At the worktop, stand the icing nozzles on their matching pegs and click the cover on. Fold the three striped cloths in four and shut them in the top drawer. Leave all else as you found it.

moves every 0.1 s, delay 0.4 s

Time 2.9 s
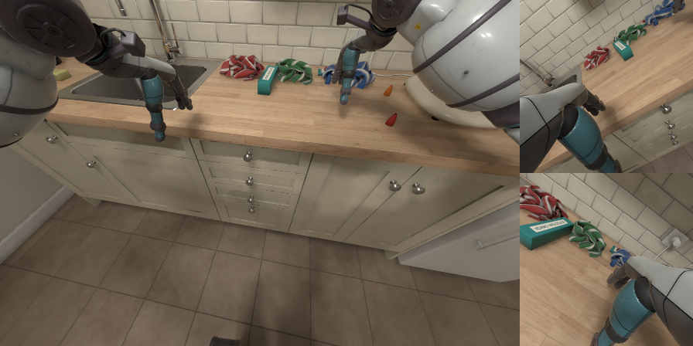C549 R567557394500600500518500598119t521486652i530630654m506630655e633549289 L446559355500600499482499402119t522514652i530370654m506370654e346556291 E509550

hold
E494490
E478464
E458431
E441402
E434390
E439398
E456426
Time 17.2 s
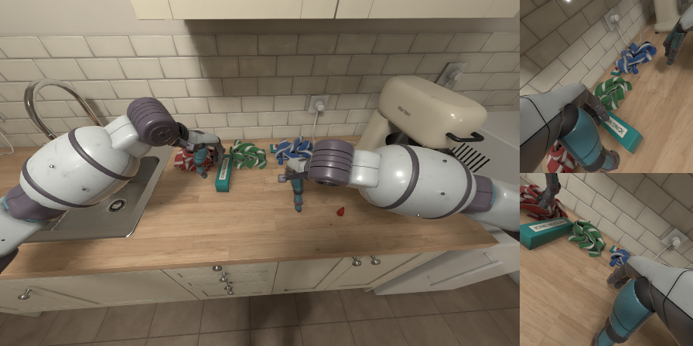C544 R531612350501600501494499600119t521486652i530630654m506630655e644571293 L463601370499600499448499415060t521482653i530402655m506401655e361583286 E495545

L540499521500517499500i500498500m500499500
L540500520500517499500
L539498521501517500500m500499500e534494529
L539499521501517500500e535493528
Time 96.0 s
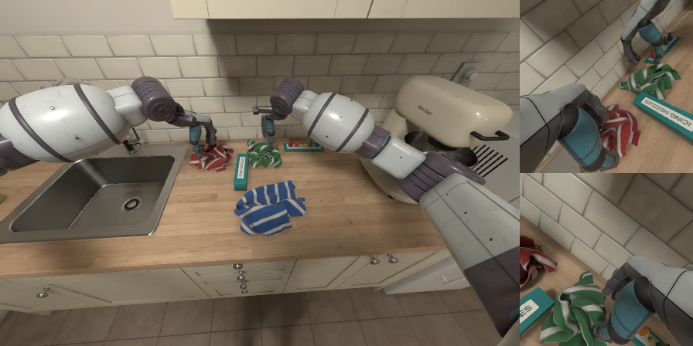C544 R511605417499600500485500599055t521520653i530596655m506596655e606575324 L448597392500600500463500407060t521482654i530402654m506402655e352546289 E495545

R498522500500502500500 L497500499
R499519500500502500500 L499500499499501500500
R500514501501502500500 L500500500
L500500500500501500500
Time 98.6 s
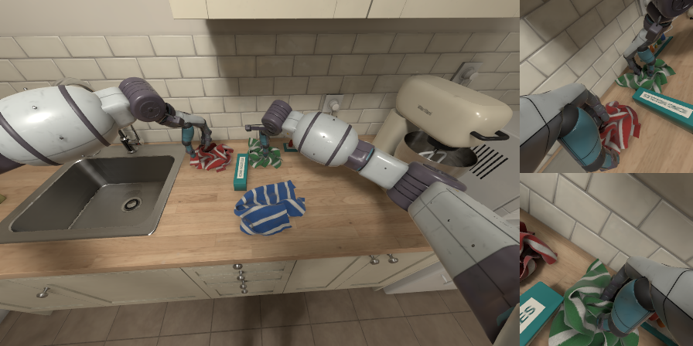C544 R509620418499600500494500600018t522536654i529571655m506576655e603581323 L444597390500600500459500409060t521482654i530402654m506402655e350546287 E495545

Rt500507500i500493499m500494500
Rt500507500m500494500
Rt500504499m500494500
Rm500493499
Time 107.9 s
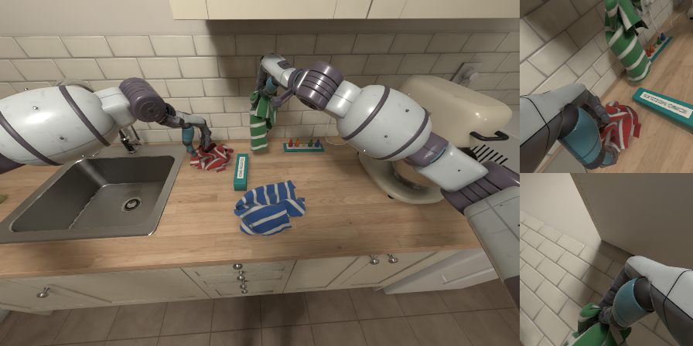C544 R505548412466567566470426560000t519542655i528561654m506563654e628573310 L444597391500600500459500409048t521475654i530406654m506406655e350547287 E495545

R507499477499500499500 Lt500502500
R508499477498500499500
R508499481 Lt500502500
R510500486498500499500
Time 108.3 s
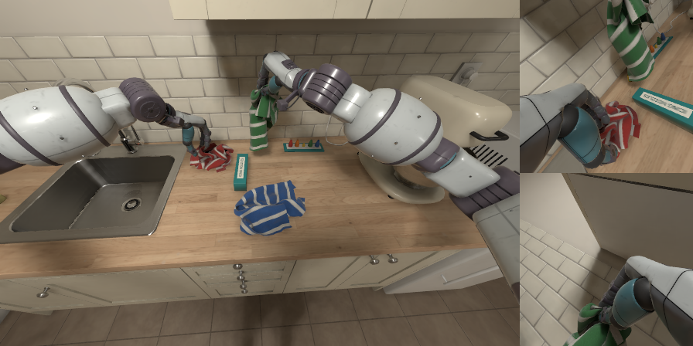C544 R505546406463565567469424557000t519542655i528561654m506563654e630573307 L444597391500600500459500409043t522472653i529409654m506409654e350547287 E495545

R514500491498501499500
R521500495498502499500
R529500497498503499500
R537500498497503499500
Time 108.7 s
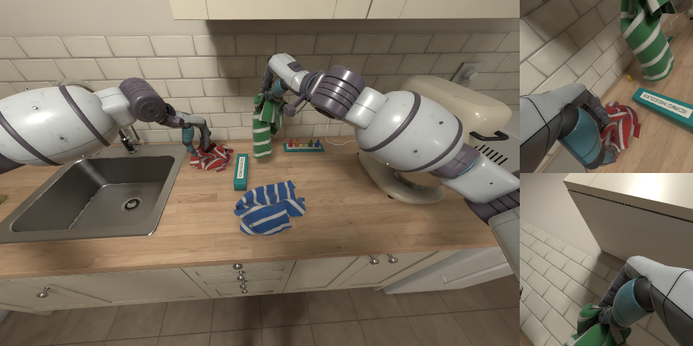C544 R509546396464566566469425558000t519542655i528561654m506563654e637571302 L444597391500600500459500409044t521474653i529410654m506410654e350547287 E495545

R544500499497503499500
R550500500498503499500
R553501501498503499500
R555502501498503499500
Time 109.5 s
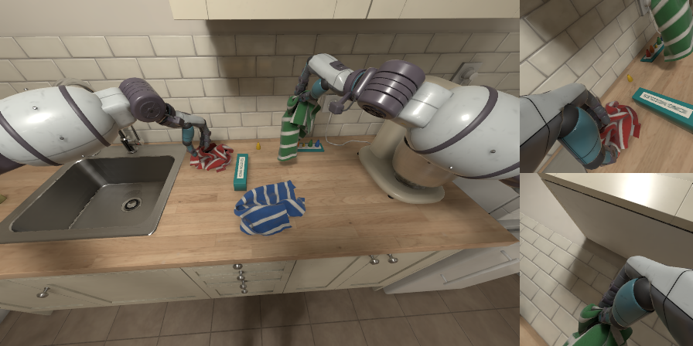C544 R537546393471571564471429565000t519542655i528561654m506563654e654561283 L444597391500600500459500409044t521474653i529410654m506410654e350547287 E495545

R543504500497503499500
R537503499497503499500
R528505499497503498500
R520506498496503498500
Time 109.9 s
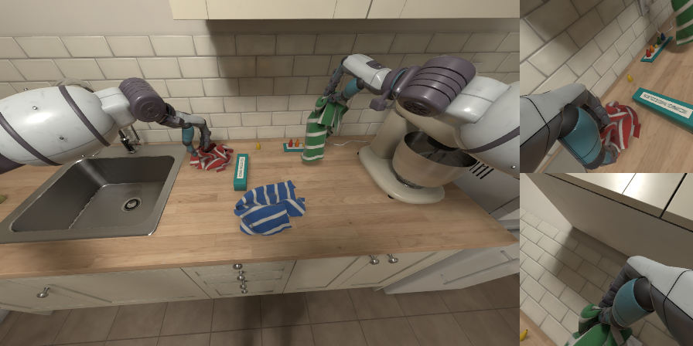C544 R563547394475574563473432569000t519542655i528561654m506563654e666548262 L444597390500600500459500409044t521474653i529410654m506410654e350547287 E495545

R511504498
R504501499499501499500
hold
hold
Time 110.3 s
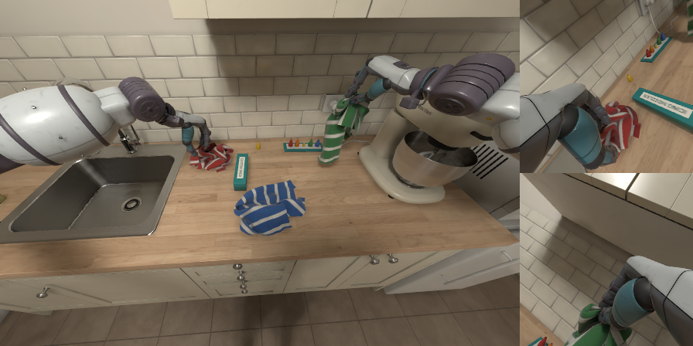C544 R576548393478576561475435572000t519542655i528561654m506563654e668544254 L444597390500600500459500409044t521474653i529410654m506410654e350546287 E495545

R504513499496502499500
R507526497492503497500
R507531495490503497500 L501500501500499500500
R504529492491503497500 L503500502500497500500
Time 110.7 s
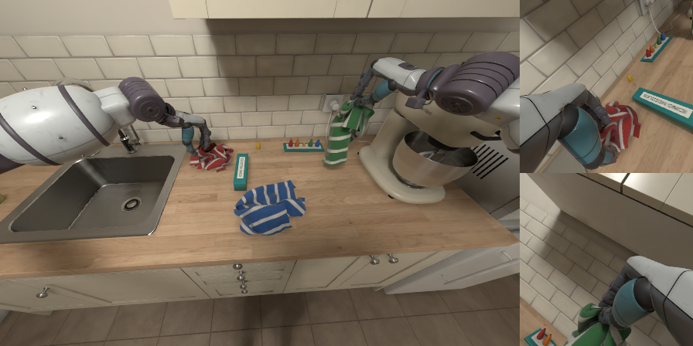C544 R580550392480578559476437574000t519542655i528561654m506563654e669542253 L444597390500600500459500409044t521474653i529410654m506410654e350546287 E495545

R502527488492502497500 L508500504500496500500
R501525485492501497500 L514501506500495500500e509499512
R502525482492501498500 L520501510500494500500e514498518
R502525480493501498500 L525500513500494501500e518499523
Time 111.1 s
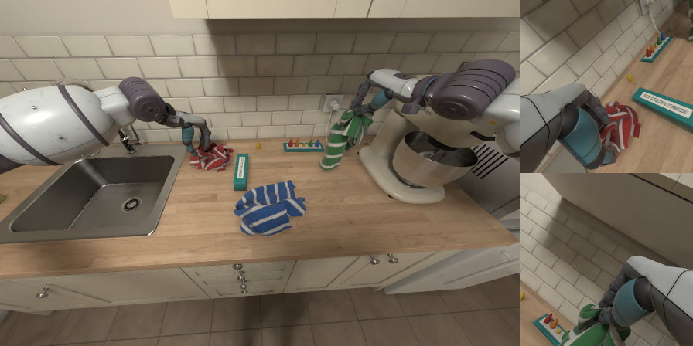C544 R582558391484584553477445580000t519543655i528561654m506563654e669543253 L444597391500600500459500409044t521474653i529410654m506410654e350546287 E495545

R502525478493501498500 L529501514500494501500e522503526
R502525477492501498500 L531502515501494500500e523502526
R501524476492501498500 L532502516501494500500
R501525476492501498500 L531502515500495500500
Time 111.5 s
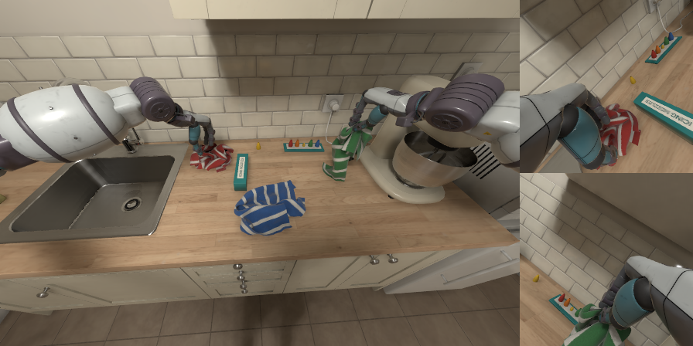C544 R583570384488589543477455586000t519542655i528561654m506564654e670542251 L450597393501600500466500406044t521474653i529410654m506410654e354546292 E495545

R502523476492500498500m501490495 L529501515500495500500
R502524477492500498500 L527501514501495500500
R501524478492500498500 L525502512501496501500
R502524479493500498500 L523503512501497501500e521499516
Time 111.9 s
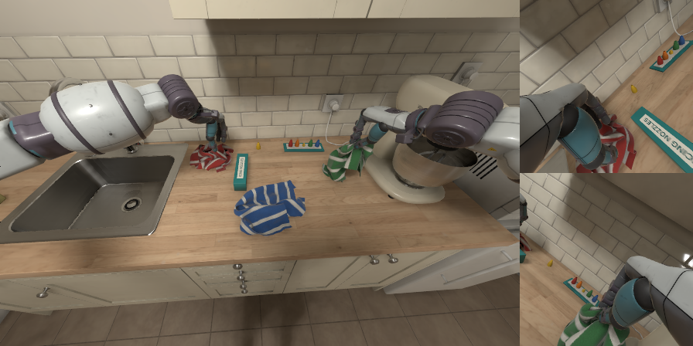C544 R583582373492594533477466591000t519542655i528561654m506564654e671539244 L464598400500600500475500403044t521474653i529410654m506410654e367547305 E495545

R502524479493500498500 L521503512500497500500e520498515
R502524478493500499500 L521502511e519500514
R502524478493500499500 L521503510501498500500e519502513
R502523478493500498500 L521502511501498500500
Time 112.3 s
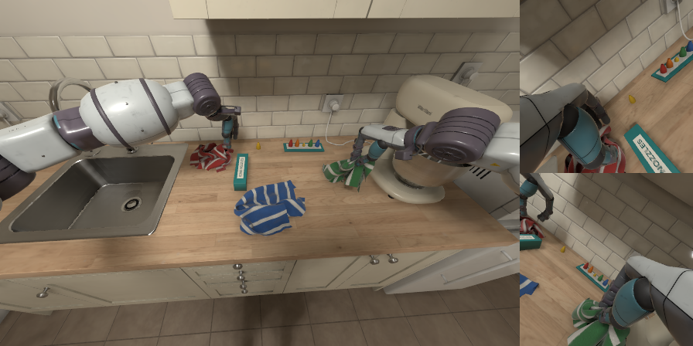C544 R584591364494597523477476594000t519542655i528561654m506564654e671538242 L474598405500600500481500402044t521474653i529410654m506410654e374548312 E495545

R502523478493500498500 L520503511501498500500
R501524478493500498500 L519505511500498500500
R501522480494500499500 L518504510500498500500
R501518482495500499500 L515503509500498500500
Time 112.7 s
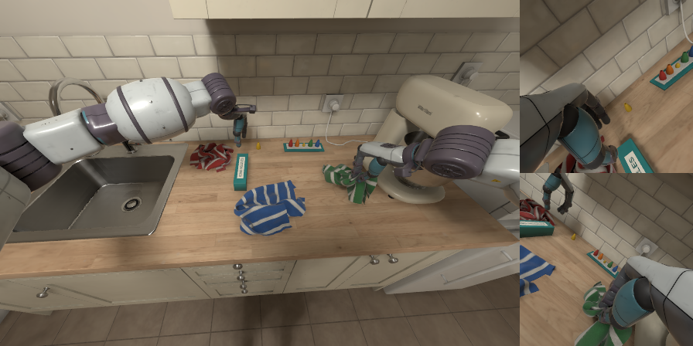C544 R584601354496599514477486596000t519542655i528561654m506564655e672536238 L483600409500600500485499401044t521474653i529410654m506410654e383548318 E495545

R501514486496500499500 L512503506501498500500
R501510489497500499500 L508502504
L504502502
R500502498499500500500
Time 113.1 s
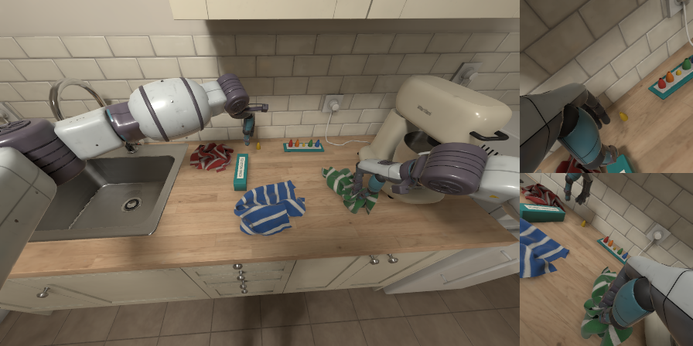C544 R585611345499600505476495597000t518542655i528561654m506564654e672535237 L491601414500600499488499401044t521474653i529410654m506410654e392550322 E495545

L500500500
hold
hold
Rt505527490i501489495m500498497 L502500503
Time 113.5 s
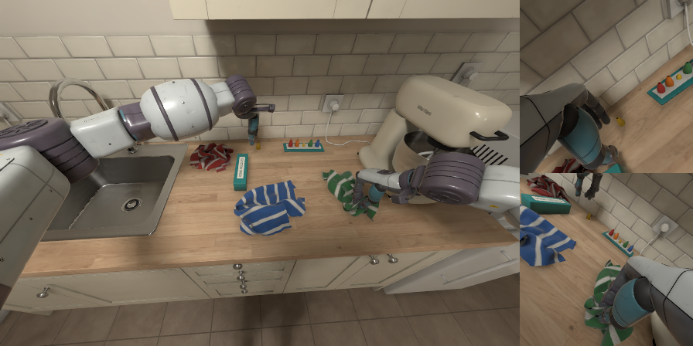C544 R585615340500600500476500597000t518542655i528561654m506564654e672534236 L495602416500600500489500401044t521474653i529410654m506410654e396550324 E495545

Rt504503497i502512501m499515500 L503501508e507496504
Rt503481499i501529501m499523500 L505502513
Rt502474500i499533500m500527501 L507503516
Rt500474500i499527499m500520500 L507505516
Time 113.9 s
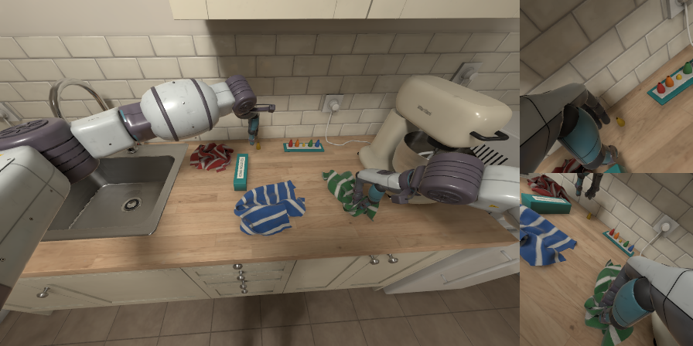C544 R585616340500600500476500597000t519542655i529561654m506564654e672534236 L495602416500600500489500401044t521474653i529410654m506410654e396551325 E495545

Rt500489500i500512499 L507506515500500500500
L505507514
Rm500501500 L505509513
L505509512
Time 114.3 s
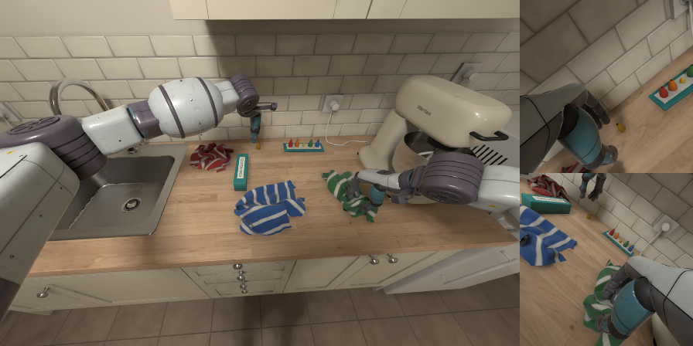C544 R585616340500600500476500597050t521522654i530593655m506592655e672534236 L498604422500600500489500401044t521474653i529410654m506410654e401550327 E495545

L504510511
L503510509
L503511508
L502511507
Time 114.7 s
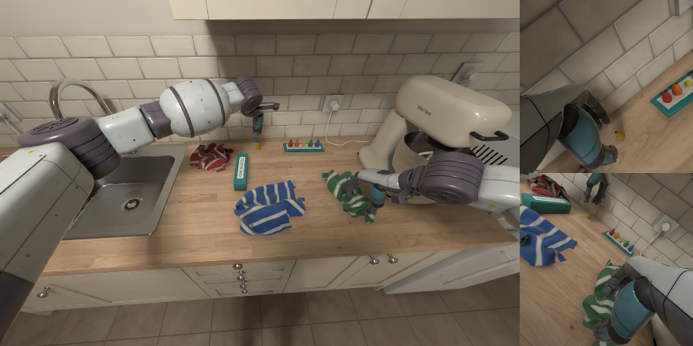C544 R585616340500600500476500597057t521519654i530597654m506596654e672534236 L500607428500600499489499401044t521474653i529410654m506410654e407552329 E495545

R500499500 L502512505e504503501
R499495501 L501514504
R499489501 L500516503
R498484502 L500517502
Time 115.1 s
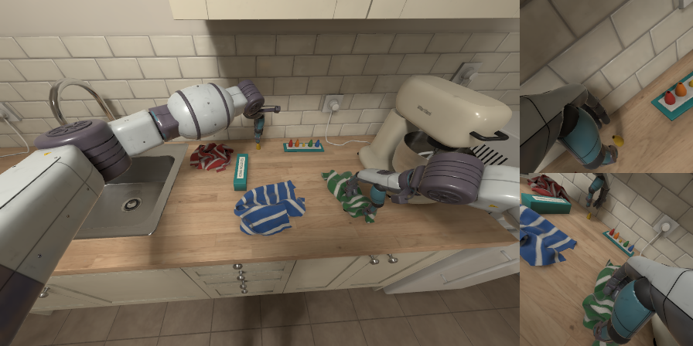C544 R585616340500600500476500597057t521519654i530597654m506596654e672534236 L502612431500600500489500401044t521474653i529410654m506410654e411554330 E495545

R497482502 L500516502
R497482502 L500514501
R497483503 L500513500
R496484503 L500511500
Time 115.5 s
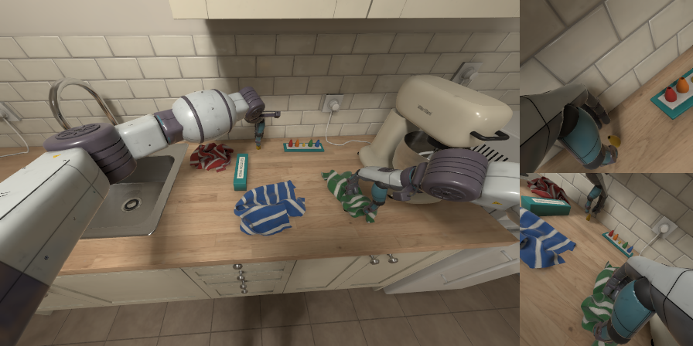C544 R585612340500600500477500597057t521519654i530597654m506596654e672533235 L502618432500600500489500401044t521474653i529410654m506410654e412557330 E495545

R496486503 L500509500
R497489502 L500506500
R498492502 L500504500
R499495501 L500502500
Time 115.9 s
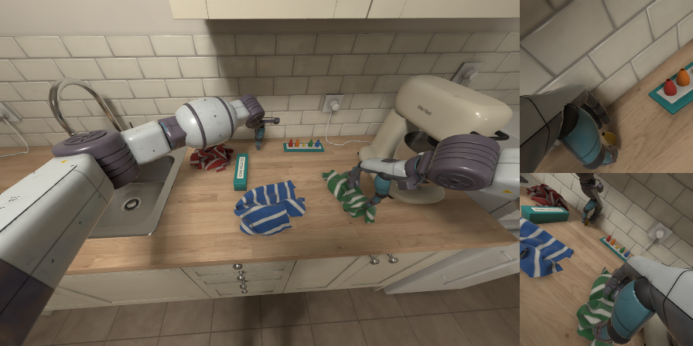C544 R583604341500600500477500597057t521519654i530597654m506596654e672533236 L502624433500600500489500401044t521474653i529410654m506410654e413560329 E495545

hold
hold
hold
Lt500498500i500502500m500503500
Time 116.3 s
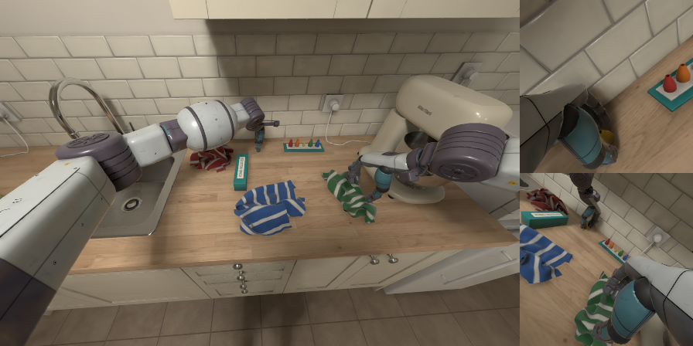C544 R582601342500600500476500597057t521519654i530597654m506596654e672534237 L502626433500600500489500401044t521474653i529410654m506410654e413561329 E495545

Lt500495500i500504500m500505500
Li500504500m500505500
Lt500496500i500504500m500505500
Lt500497500i500504500m500505500
Lt500497500i500504500m500505500
Lt500496500i500504500m500505500
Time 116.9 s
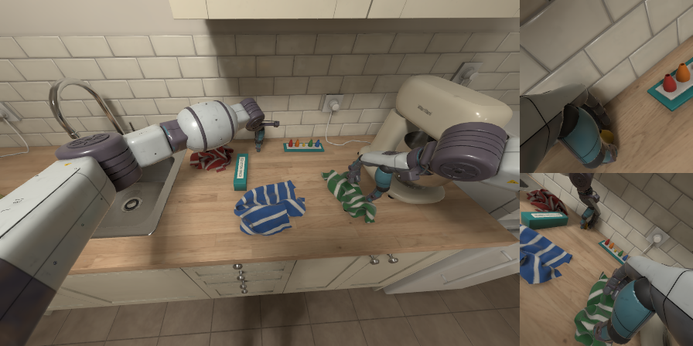C544 R583601342500600500476500597057t521519654i530597654m506596654e672534237 L502626433500600500489500401036t521470653i529413654m506414654e413561329 E495545

Lt500496500i500504500m500505500
Lt500496500i500504500m500505500
Lt500496500i500505500m500505500
Lt500496500i500505500m500505500
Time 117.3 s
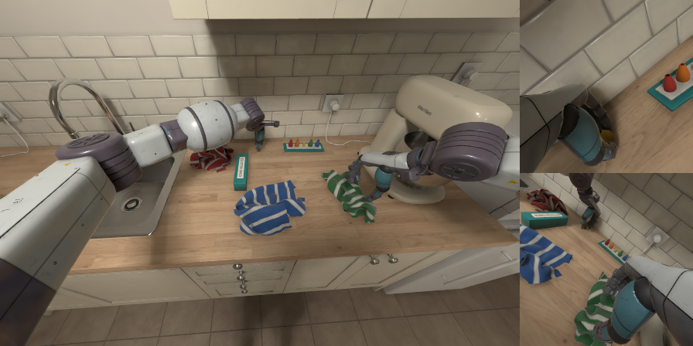C544 R583601342500600500476500597057t521519654i530597654m506596654e672534237 L502626433500600500489500401029t522467653i529417654m506419655e413561329 E495545

Lt500496500i500505500m500505500
Lt499501500i500505500m500501500
Li500505500
Lt500497499i500501499m500502499
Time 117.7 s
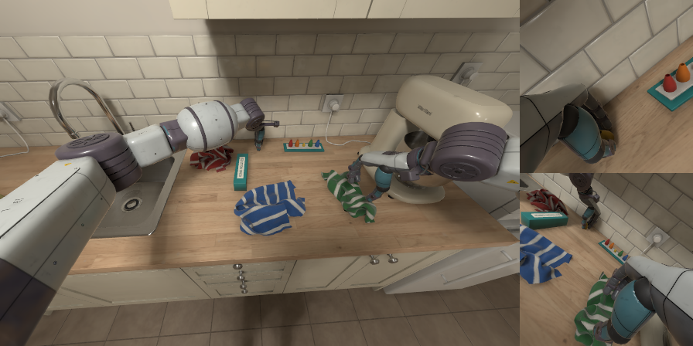C544 R583601342500600500476500597057t521519654i530597654m506596654e672534237 L502626433500600500489500401019t522463653i529422655m506425655e413561329 E495545

L500500500t501491498i500501499m500503499
hold
Li500503499m500503499
Li500505499
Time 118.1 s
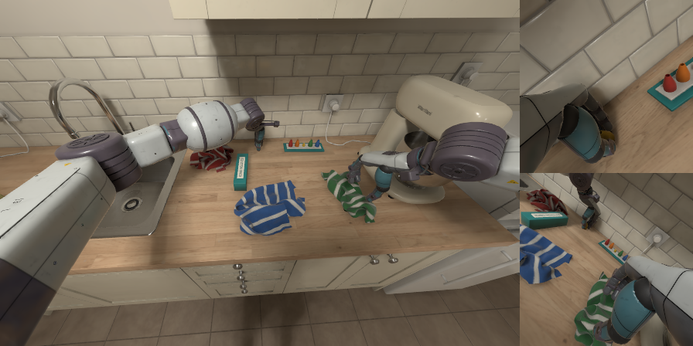C544 R583601342500600500476500597057t521519654i530597654m506596654e672534237 L502626433500600500489500401016t521463653i529427655m506427655e413561329 E495545

hold
Li500504499
hold
hold
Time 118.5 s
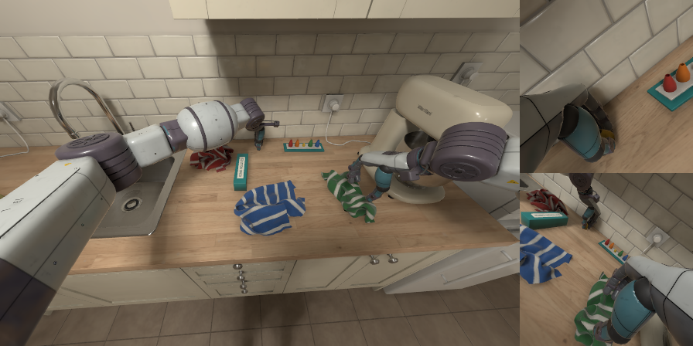C544 R583601342500600500476500597057t521519654i530597654m506596654e672534237 L502626433500600500489500401013t522460653i530426654m506428655e413561329 E495545

L500493500e499493501
L500486499e498489502
L501477499
L501476497
L502475498
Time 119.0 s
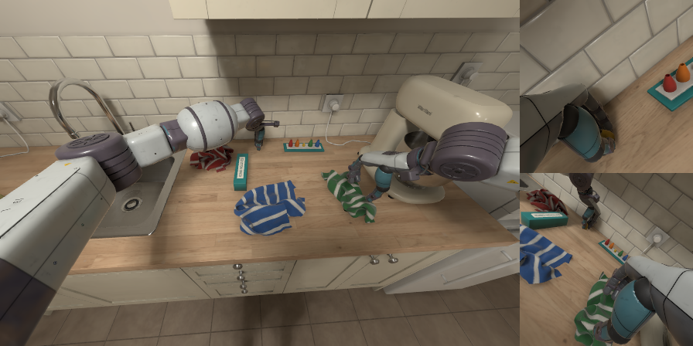C544 R583601342500600500476500597057t521519654i530597654m506596654e672534237 L502626433500600500489500401013t522460653i530426655m506428655e413560329 E495545

L503479497
L507484496499499500500
L511488496
L519489496500498500500e512492505
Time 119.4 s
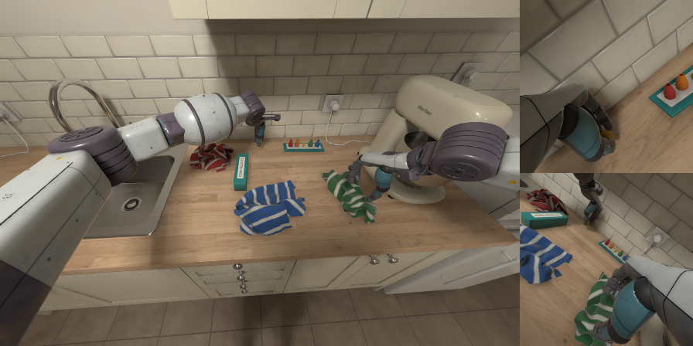C544 R583601342500600500476500597057t521519654i530597654m506596654e672534237 L502616432500600500489500401013t522460653i530426655m506428655e412556330 E495545

L526490496500498500500e518491506
L534490496500498500500e526493508
L540492495500497500500e532495509
L548494494e538496509
